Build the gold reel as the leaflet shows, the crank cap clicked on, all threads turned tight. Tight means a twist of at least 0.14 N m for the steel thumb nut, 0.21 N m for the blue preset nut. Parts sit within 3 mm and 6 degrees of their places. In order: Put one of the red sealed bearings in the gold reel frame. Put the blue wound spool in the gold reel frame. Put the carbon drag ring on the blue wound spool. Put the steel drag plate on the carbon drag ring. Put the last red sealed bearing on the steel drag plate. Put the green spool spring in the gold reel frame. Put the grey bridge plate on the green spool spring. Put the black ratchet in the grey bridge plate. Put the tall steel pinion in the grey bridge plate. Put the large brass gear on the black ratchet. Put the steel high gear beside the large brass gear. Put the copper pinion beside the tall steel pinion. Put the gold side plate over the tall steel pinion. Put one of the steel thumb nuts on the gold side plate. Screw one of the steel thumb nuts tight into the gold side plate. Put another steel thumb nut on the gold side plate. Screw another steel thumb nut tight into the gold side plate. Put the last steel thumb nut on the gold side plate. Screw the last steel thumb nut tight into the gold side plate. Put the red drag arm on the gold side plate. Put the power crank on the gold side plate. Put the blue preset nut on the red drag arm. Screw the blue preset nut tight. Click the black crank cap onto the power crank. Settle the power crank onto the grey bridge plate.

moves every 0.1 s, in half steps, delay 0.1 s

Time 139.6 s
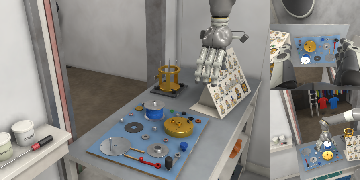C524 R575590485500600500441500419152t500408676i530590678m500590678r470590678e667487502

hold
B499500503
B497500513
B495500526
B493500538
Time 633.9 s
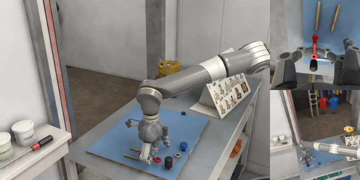C524 R512667459500600500544500590004t500484658i530599675m500511660r470606671e606575478

R502484538500494500500
R504474561501492502500
R502464585501490502500e502446503
R505458602502486499500
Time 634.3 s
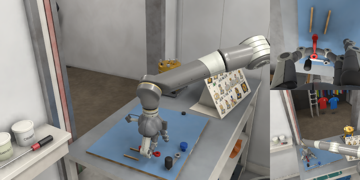C524 R512664467500600500541500591004t500484658i530599675m500511660r470606671e607568477

R507456613502486499500
R505456614500486500500
R507456613500486500500
R505456614502486499500
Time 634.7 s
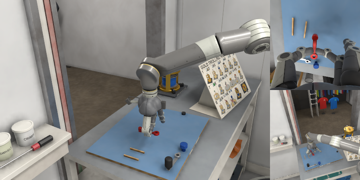C524 R513655491499600500531500595004t500484658i530599675m500511660r470606671e607555483

R508456614502486499500
R509458613501486497500
R512458614500486500500
R512460614500486500500
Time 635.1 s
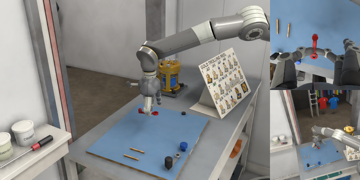C524 R514645516500600500520500598004t500484658i530599675m500511660r470606671e606546494

R516460612502486499500
R517462614502484499500e500482554
R519464614500484500500e501484556
R522462615500486500500
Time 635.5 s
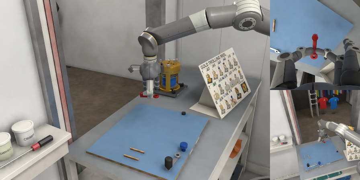C524 R516637541500600500508500600004t500484658i530599675m500511660r470606671e605540507

R526464613502486499500
R526466613502486499500
R528468614500486500500
R533468613500484500500
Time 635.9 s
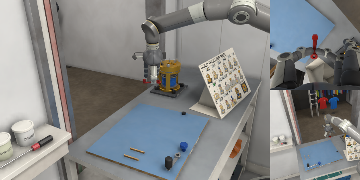C524 R521629566500600500497500600004t500484658i530599675m500511660r470606671e606537521

R536470611500484500500
R536470611500486500500
R539474612500486500500
R541476611500484500500
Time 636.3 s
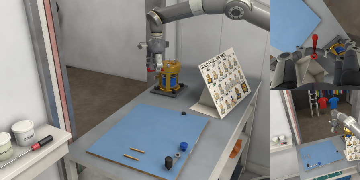C524 R528622591500600500485500599004t500484658i530599675m500511660r470606671e608535536

R542474610500484500500
R542474610502486499500
R542476610500486500500
R542476610500486500500
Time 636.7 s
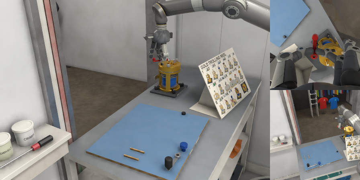C524 R537616616500600500473500596004t500484658i530599675m500511660r470606671e612538552

R539492600500488500500
R527522577500490500500
R513540548500494500500
R503538521
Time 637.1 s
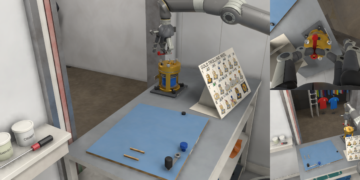C524 R545616637500600500464500593004t500484658i530599675m500511660r470606671e617548570

R499522505
R500508500
hold
R500500500501498502500
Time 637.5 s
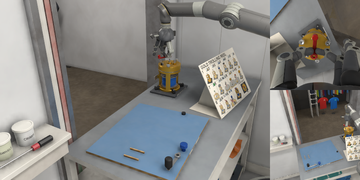C524 R545621640500600500463500593004t500484658i530599675m500511660r470606671e617553573

hold
R499498498500500500500
hold
hold
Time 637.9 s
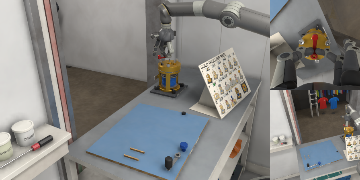C524 R545621640500600500462500593004t500484658i530599675m500511660r470606671e617552572

R500508500
R500516500
R500520500
R498518501
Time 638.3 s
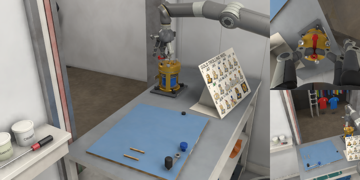C524 R545623640500600500463500593004t500484658i530599675m500511660r470606671e617552572

R500518500
R500520500
R500518500
R500514500
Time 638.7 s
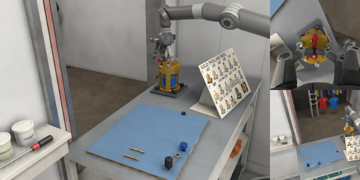C524 R545627640500600500463500593004t500484658i530599675m500511660r470606671e616554572

R500508500
hold
hold
Rt500504498m500495497r500501499
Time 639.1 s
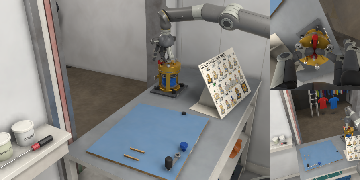C524 R545630640500600500463500593004t500484658i530599675m500511660r470606671e616554572

Rt500501499m500498499
Rt500499500m500501500r500501500
Rt500498500m500502500
Rt500496500m500504500
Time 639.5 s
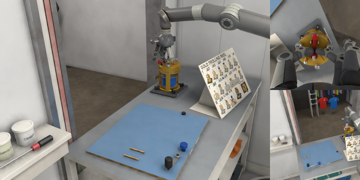C524 R545630640500600500463500593005t500483658i530599675m500511660r470604673e616554572

Rt500496500i500510494m500506500r500509494
Ri500515491m500505500r500513490
Ri500515490
Ri500511491
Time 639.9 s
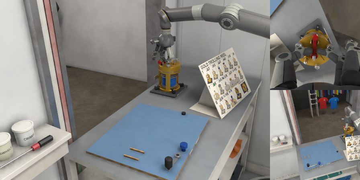C524 R545629640500600500463500593014t500480658i530608670m500517660r470614666e616554572

Rm500501500r500506495
R500498500i500507495r500505496
R500490500r500507495
R500480500r500505496
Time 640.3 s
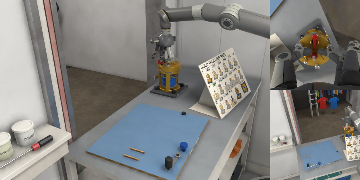C524 R545629640500600500463500593016t500479658i530615665m500518660r470615665e616554572

R500474500i500505496r500505496
R500476500i500505496r500506494
R500486500i500505496
Ri500504496r500504496
